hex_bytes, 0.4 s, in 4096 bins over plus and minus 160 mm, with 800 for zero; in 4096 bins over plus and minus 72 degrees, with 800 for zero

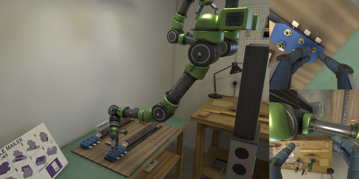R 470 -75 1444, 12 98 -13, -83 17 54, 90, tips 0 -54 146, 12 53 147, -12 53 147. L -124 723 1186, 0 100 -1, -10 -1 -100, 14, tips 0 16 145, 12 -15 147, -12 -15 146. Base. Camera 1672, 0 27 96, 100 -1 0

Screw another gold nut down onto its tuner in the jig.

7FF7FB80080080080048F8008008008008008008008008008287F08CE7FF807466E558008008008008117FE80080C801800800800
